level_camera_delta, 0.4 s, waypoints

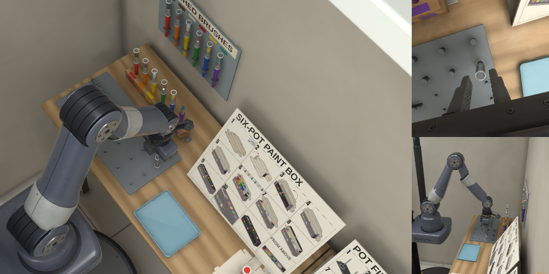R 20 1425 647, 0 100 0, 64 0 -77, 30. Base. Camera 1509, 10 89 45, 99 -11 0

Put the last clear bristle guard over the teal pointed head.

R500533500500500500500 B500500500
